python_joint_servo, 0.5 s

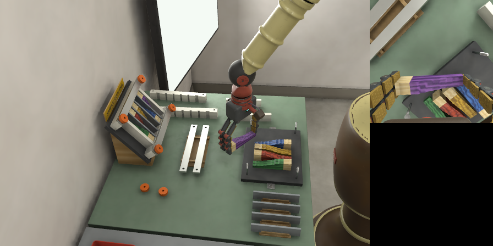R joints -9 12 35 99 0 33 48, 532 77 66, 1 0 -100, -63 -77 -1, 123. Torso joints 186. Base. Camera 451 1081 1022, 20 -73 -65, -98 -19 -8
arm.servo_j([-0.149, 0.204, 0.619, 1.734, 0.005, 0.570, 0.832])
arm.gripper.move(0.123)
torso.move(0.186)
base.move(0.000, 0.000, 0.000)

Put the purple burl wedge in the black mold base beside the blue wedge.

arm.servo_j([-0.026, 0.025, 0.698, 1.970, 0.001, 0.442, 1.524])
arm.gripper.move(0.113)
